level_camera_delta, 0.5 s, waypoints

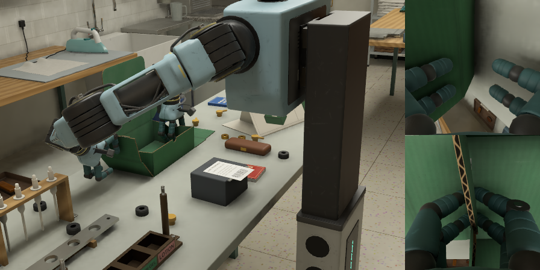R -123 642 1626, 0 100 0, -49 0 -87, 0, tips 19 -5 130, 19 8 131, -19 7 128, -19 -5 127. L -284 593 1355, 39 64 67, -32 77 -55, 41, tips 19 28 113, 19 -29 113, -19 -28 113, -19 29 113. Base. Camera 662, -1 36 93, 100 4 0

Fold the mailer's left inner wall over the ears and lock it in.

R501503499500500500500t500524485i500465473m500473483r500526483 L539489568497500501499t500500500i500500500m500500500r500500500 B501500500
